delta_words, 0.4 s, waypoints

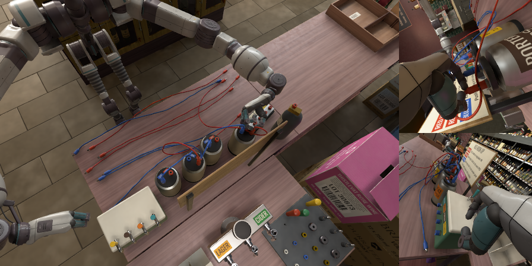R -407 920 37, 24 97 4, 95 -24 18, 10, tips 24 36 133, 26 80 135, 8 54 93. L 289 923 430, 1 16 -99, 100 6 2, 0, tips 17 -47 133, 29 -66 137, 9 -54 85. Base. Camera 1184, 4 91 40, 100 -4 0

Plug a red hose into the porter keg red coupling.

R right 2 down 1 near 2 tipaway 0 open 1t500500500i500501500m500500500 L right 2 down 5 near 4 tipaway 0t509488495i501513492m500499497 B500500500
